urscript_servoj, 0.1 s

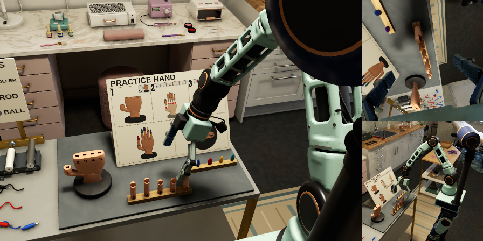R joints 9 34 22 117 19 28 -97, 451 173 155, 0 36 -93, -100 -1 0, 138. Torso joints 439. Base. Camera -247 390 901, 74 -25 -63, -28 -96 5
servoj([0.1496, 0.5971, 0.3823, 2.0479, 0.3253, 0.4929, -1.6955])
rq_move(1)
set_torso([0.439])
set_base([0.000, 0.000, 0.0000])

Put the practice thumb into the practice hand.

servoj([0.1584, 0.6243, 0.3851, 2.0548, 0.3235, 0.4638, -1.7105])
rq_move(72)
